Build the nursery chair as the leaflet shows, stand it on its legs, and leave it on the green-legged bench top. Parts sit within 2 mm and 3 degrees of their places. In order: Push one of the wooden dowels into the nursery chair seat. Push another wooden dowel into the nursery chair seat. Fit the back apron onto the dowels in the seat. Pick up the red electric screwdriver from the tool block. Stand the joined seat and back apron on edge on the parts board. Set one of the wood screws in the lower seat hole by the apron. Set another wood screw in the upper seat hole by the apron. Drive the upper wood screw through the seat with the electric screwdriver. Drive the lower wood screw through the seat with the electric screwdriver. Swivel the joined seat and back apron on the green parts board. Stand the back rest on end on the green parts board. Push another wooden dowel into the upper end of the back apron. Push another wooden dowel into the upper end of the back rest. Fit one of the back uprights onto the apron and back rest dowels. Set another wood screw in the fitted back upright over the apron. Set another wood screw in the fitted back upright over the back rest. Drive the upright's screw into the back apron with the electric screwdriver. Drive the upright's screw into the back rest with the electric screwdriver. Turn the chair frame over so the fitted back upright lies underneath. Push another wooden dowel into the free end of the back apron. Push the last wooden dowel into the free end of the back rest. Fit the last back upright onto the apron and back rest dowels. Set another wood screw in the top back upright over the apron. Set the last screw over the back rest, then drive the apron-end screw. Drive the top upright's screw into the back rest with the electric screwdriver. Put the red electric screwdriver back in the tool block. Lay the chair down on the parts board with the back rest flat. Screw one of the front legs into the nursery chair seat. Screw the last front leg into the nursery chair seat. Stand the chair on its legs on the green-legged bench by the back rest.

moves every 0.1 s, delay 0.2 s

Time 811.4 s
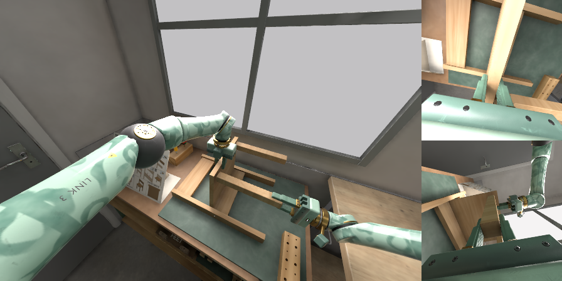C536 R553619321411500545504400508032e629564256 L509617361500600500589500455020e464545307 E503536

R499500498468499517500
hold
hold
hold
hold
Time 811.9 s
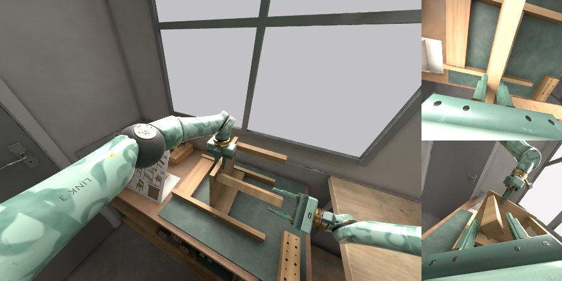C536 R553619321410500544533433567060e629562260 L509617361500600500589500455020e464545307 E503536

R500499499521500489500
R500499499542500478500
R500500499552501473500
R500500499553501473500e501506493
R501500499553500473500
R501500500552500472500
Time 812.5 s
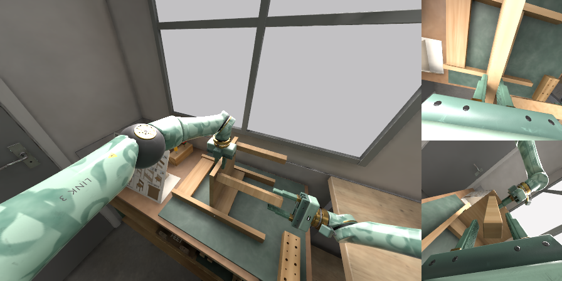C536 R552619321410500544513404526060e629564257 L509617361500600500589500455020e464545307 E503536

R501500499552500472500
R500499499553500473500
R500500499553500473500
R500500499552500473500
R500500499552501473500
